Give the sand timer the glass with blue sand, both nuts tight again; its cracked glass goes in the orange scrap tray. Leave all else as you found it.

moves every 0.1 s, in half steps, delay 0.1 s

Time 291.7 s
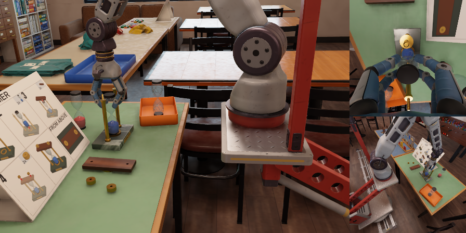C523 R442602531500600500402500519031t519477646i518524646m482524646r482476646e495465507

R500496500t500498500m500501500
R500478500t499495500i500504500m500504500r500496500
R500456500t499492500i500508500m500508500r500492500
R500430500t499490500i500511500m500511500r500489500
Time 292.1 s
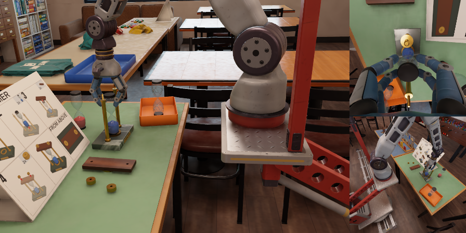C523 R442597531500600500402500519041t519471646i518528646m482528646r482472646e498463506

R500416493500492500500t500489500i500512500m500512500r500488500
R502422472500470500500t500489500i500511500m500511500r500489500
R501446445500444500500
R503488415500420500500
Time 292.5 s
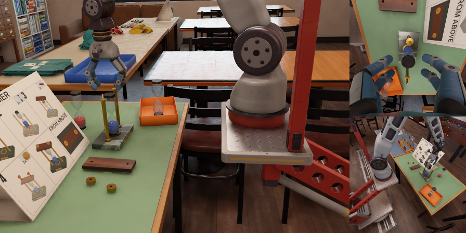C523 R442582526500600500400500499067t518458646i518541646m482541646r482459646e507456500

R503524393500406500500
R502556387500408500500
R503574393500414500500
R506588402498420499500
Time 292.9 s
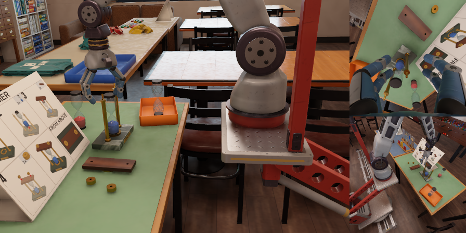C523 R443592504500600500421500439069t518457646i518542646m482542646r482457646e503457491

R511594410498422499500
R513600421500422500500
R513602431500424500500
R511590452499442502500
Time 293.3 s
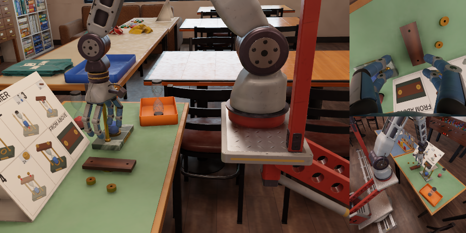C523 R445612487500600501466501406069t518457646i518542646m482542646r482457646e489466484

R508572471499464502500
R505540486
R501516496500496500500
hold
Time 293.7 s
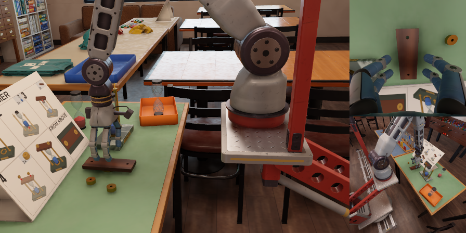C523 R446622483500600500481500402069t518457646i518542646m482542646r482457646e482472482

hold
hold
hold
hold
